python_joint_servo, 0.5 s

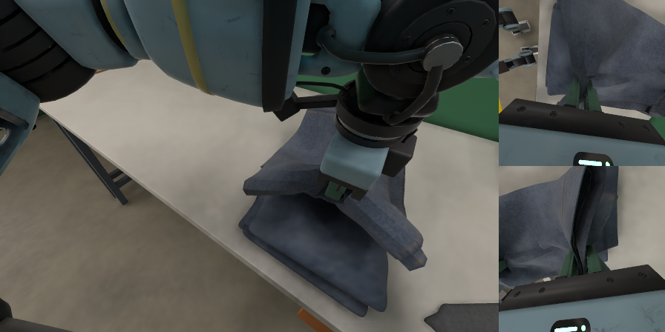R joints 135 10 -88 38 -77 109 -36, 644 -150 991, -17 7 -98, 91 -38 -19, 17. L joints 147 4 -89 97 -76 86 161, 428 -79 993, 17 -6 -98, 91 -38 18, 10. Torso joints 321. Base. Head 10 45. Camera 222 14 1224, 70 12 -71, 17 -98 0
right.servo_j([2.363, 0.179, -1.534, 0.668, -1.343, 1.904, -0.635])
right.gripper.move(0.017)
left.servo_j([2.557, 0.062, -1.557, 1.692, -1.328, 1.508, 2.813])
left.gripper.move(0.010)
torso.move(0.321)
base.move(0.000, 0.000, 0.000)
head.move(0.174, 0.787)

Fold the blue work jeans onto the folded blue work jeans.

right.servo_j([2.315, 0.207, -1.535, 0.731, -1.351, 1.854, -0.618])
right.gripper.move(0.010)
left.servo_j([2.518, 0.066, -1.597, 1.742, -1.377, 1.464, 2.859])
left.gripper.move(0.005)
head.move(0.173, 0.788)
